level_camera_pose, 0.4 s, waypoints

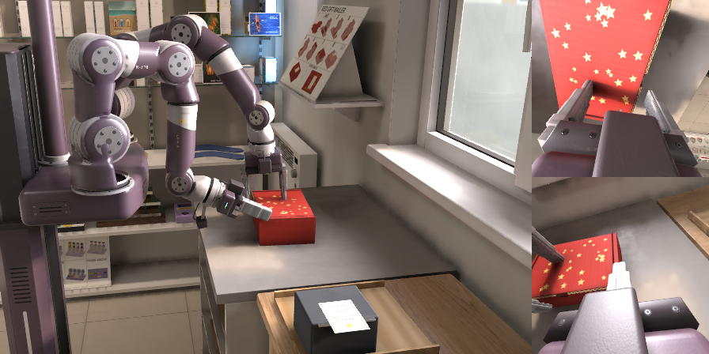R 3 509 1262, 90 42 12, 13 2 -99, 0. L 3 515 1400, 7 100 1, -99 7 -12, 88. Base. Camera 598, 0 31 95, 100 -1 0
R501627565590542512513502401000 L501629600507600501401507488088 B500500500

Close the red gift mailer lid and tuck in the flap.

R501628565589543512513501401000 L500630600506600501401506488088
